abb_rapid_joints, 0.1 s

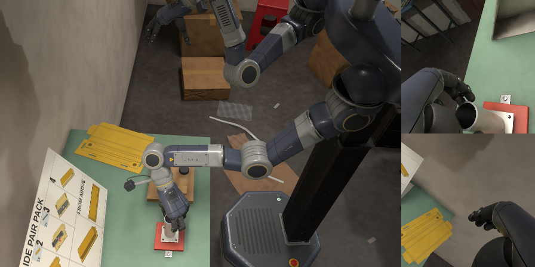R joints -34 75 27 91 -41 -116 -17, 542 -116 519, 0 0 -100, 100 0 0, 96, tips 15 -12 123, 21 106 124, 4 106 125, -13 107 122, -28 104 102. L joints -1 46 -5 39 -26 -107 124, 537 289 122, 0 0 -100, 54 -84 0, 42, tips 15 -18 124, 24 -75 125, 6 -75 125, -10 -40 66, -21 -39 60. Torso joints 739. Base. Camera 546 842 1173, -9 -66 -75, -100 6 7
T_ROB_R: MoveAbsJ [-34.0,74.8,27.1,91.4,-41.0,-115.5,-16.8], vmax, fine, tool0;
T_ROB_R: g_MoveTo 96.0;
T_ROB_R: Set_thumb [14.9,-12.0,123.1];
T_ROB_R: Set_index [21.1,105.7,124.2];
T_ROB_R: Set_middle [3.9,106.3,125.3];
T_ROB_R: Set_ring [-12.6,106.7,121.6];
T_ROB_R: Set_little [-28.2,104.4,102.2];
T_ROB_L: MoveAbsJ [-0.9,46.2,-5.0,39.0,-26.4,-106.9,123.7], vmax, fine, tool0;
T_ROB_L: g_MoveTo 41.7;
T_ROB_L: Set_thumb [14.9,-18.4,124.3];
T_ROB_L: Set_index [24.0,-75.0,125.4];
T_ROB_L: Set_middle [6.0,-75.2,125.0];
T_ROB_L: Set_ring [-9.7,-40.2,65.8];
T_ROB_L: Set_little [-21.0,-39.3,59.9];
Set_torso [738.9];
Set_base [0.0,0.0,0.0];

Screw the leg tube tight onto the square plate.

T_ROB_L: MoveAbsJ [-0.9,46.2,-5.0,39.1,-26.4,-106.9,123.7], vmax, fine, tool0;
T_ROB_L: g_MoveTo 33.2;
T_ROB_L: Set_thumb [14.9,-23.4,124.3];
T_ROB_L: Set_index [24.0,-70.0,125.4];
T_ROB_L: Set_middle [6.0,-71.2,125.0];
T_ROB_L: Set_ring [-9.8,-40.1,65.4];
T_ROB_L: Set_little [-20.8,-39.3,60.0];
